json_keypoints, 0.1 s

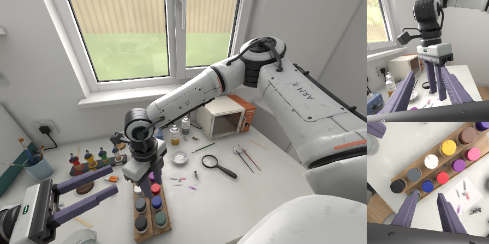R 408 -114 144, 0 0 -100, 48 -88 0, 43. L 430 -12 252, -3 -100 0, -100 3 0, 60. Base. Head -35 34. Camera 143 -51 581, 68 -47 -56, -57 -82 0
{"right": {"points": [407.8, -113.6, 264.3, 392.9, -86.4, 144.1, 422.8, -141.5, 144.4]}, "left": {"points": [433.0, 107.9, 251.7, 389.9, -11.0, 251.7, 469.4, -13.1, 251.8]}, "base": [0.0, 0.0, 0.000], "head": [-0.609, 0.594]}

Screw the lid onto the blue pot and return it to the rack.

{"right": {"points": [408.2, -113.2, 298.2, 393.0, -86.4, 178.1, 422.9, -141.5, 178.4]}, "base": [0.1, -0.1, 0.000]}
